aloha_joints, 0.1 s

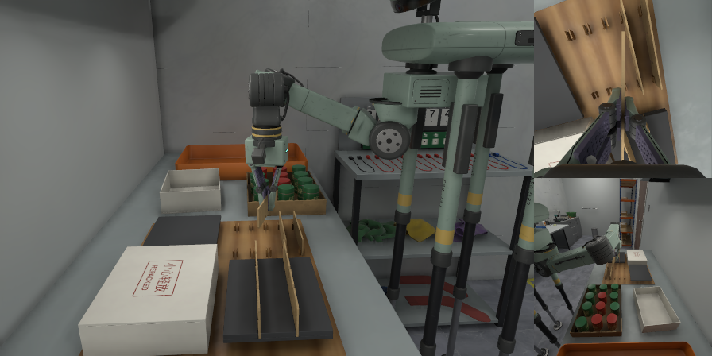R joints 22 111 -81 109 -67 92 15, 588 264 133, -1 -1 -100, -96 27 0, 2. Torso joints 585. Base. Camera 620 1063 440, -4 -95 -30, -100 4 -1
[0.384, 1.939, -1.415, 1.899, -1.166, 1.602, 0.254, 0.02, 0.585, 0.000, 0.000, 0.000]

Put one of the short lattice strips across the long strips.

[0.282, 1.909, -1.418, 1.833, -1.204, 1.630, 0.459, 0.00, 0.584, 0.000, 0.000, 0.000]
